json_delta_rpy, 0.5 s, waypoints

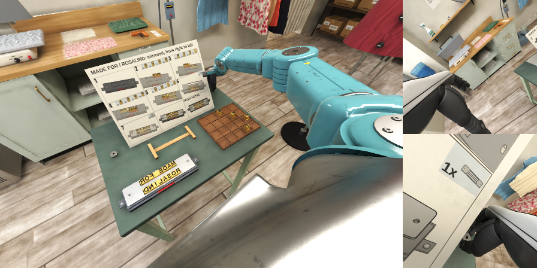R 633 -517 34, 0 0 -100, 91 -42 0, 19, tips 15 30 124, 24 63 125, 7 65 125. L 504 353 420, 0 0 -100, -100 0 0, 96, tips 15 12 123, 21 -106 124, 4 -106 125. Base. Head -38 52. Camera 120 -46 518, 49 -38 -79, -61 -79 0

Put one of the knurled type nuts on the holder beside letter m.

{"right": {"position": {"x": -2.4, "y": -32.2, "z": 34.3}, "rotation": {"roll": 0.0, "pitch": 0.1, "yaw": 0.0}, "grip": 0.03, "thumb": {"thumb_x": 1.0, "thumb_y": 7.6, "thumb_z": -1.9}, "index": {"index_x": -1.1, "index_y": -4.0, "index_z": -1.0}, "middle": {"middle_x": -0.1, "middle_y": -3.3, "middle_z": -1.0}}, "left": {"position": {"x": -0.2, "y": 0.2, "z": 0.2}}, "base": {"forward": 0.0, "left": 0.1, "turn_left": 0.0}, "head": {"pan": 0.1, "tilt": 0.0}}
